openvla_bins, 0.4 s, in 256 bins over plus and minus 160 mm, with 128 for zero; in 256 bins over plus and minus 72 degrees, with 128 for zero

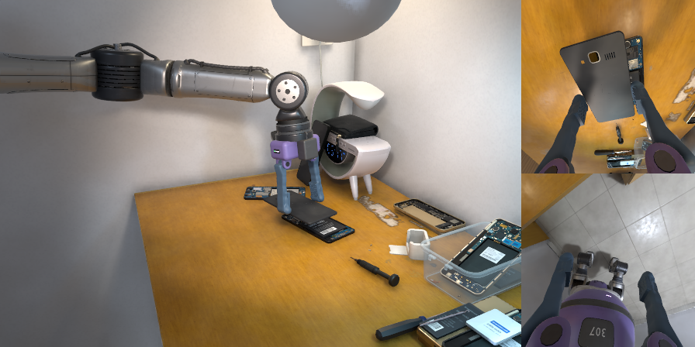R -257 92 295, 3 94 35, -44 33 -84, 100. L 78 50 845, 12 96 23, 80 -23 55, 69. Camera 407, -3 -94 -35

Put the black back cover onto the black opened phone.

128 128 128 128 128 128 255 153 143 139 128 128 128 168
